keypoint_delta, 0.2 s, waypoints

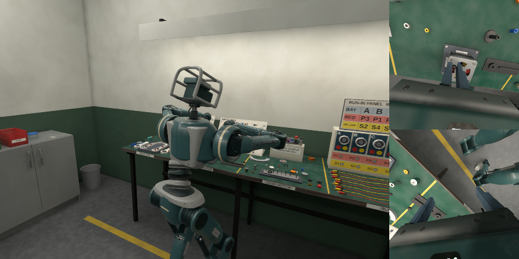R 226 485 1283, 2 100 1, -84 2 -55, 100. L 106 486 1574, 3 100 2, 87 -1 -50, 10. Base. Camera 611, 0 23 97, 100 -2 0

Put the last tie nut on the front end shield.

R500500500 L494514506490500504507500493
